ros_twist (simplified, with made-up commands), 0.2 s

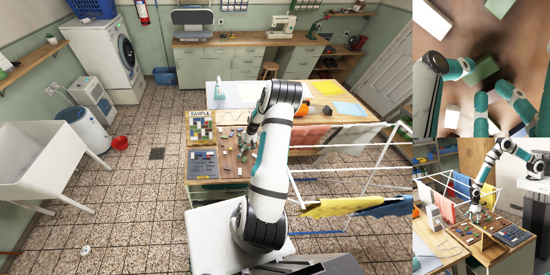R 541 -244 41, 0 0 -100, 91 42 0, 34, tips 0 -25 147, 110 -36 132, 15 20 147, -15 20 147, -113 -37 129. Base. Camera 17 167 885, 61 -15 -78, -24 -97 0

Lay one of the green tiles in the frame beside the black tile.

twist: {linear: {x: 0.000, y: 0.000, z: -0.010}, angular: {x: 0.00, y: 0.00, z: 0.00}}
gripper: {position: 0.034}
thumb: {thumb_x: 0.000, thumb_y: 0.005, thumb_z: 0.000}
index: {index_x: 0.000, index_y: 0.000, index_z: 0.000}
middle: {middle_x: 0.000, middle_y: 0.000, middle_z: 0.000}
ring: {ring_x: 0.000, ring_y: 0.000, ring_z: 0.000}
little: {little_x: 0.000, little_y: 0.000, little_z: 0.000}
cmd_vel: {linear: {x: 0.000, y: 0.000}, angular: {z: 0.00}}
